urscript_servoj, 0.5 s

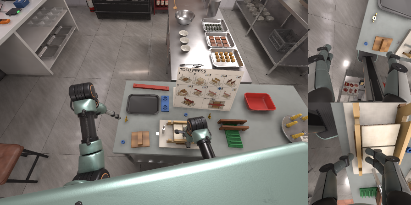R joints -18 0 106 -1 -86 12, 320 -238 899, 3 -1 -100, 98 -21 3, 26, tips 0 -22 145, 12 21 147, -12 21 146. L joints 9 -10 106 -10 -115 87, 448 195 1056, 0 0 -100, 0 -100 0, 126, tips 0 75 145, 12 -74 147, -12 -74 147. Torso joints 942. Base. Camera 121 -11 1689, 52 -9 -85, -17 -99 0
servoj([-0.3211, -0.0072, 1.8480, -0.0164, -1.4953, 0.2120]) # right
rq_move(202) # right
set_thumb([0.000, -0.022, 0.145]) # right
set_index([0.012, 0.021, 0.147]) # right
set_middle([-0.012, 0.021, 0.146]) # right
servoj([0.1566, -0.1659, 1.8572, -0.1813, -2.0103, 1.5193]) # left
rq_move(0) # left
set_thumb([0.000, 0.075, 0.145]) # left
set_index([0.012, -0.074, 0.147]) # left
set_middle([-0.012, -0.074, 0.147]) # left
set_torso([0.942])
set_base([0.000, 0.000, 0.0000])

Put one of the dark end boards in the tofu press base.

servoj([-0.4064, 0.4549, 1.9791, 0.4094, -1.5125, 0.3891]) # right
set_index([0.012, 0.022, 0.147]) # right
servoj([0.1571, -0.1646, 1.8563, -0.1796, -2.0100, 1.5199]) # left
set_base([0.000, 0.000, 0.0006])
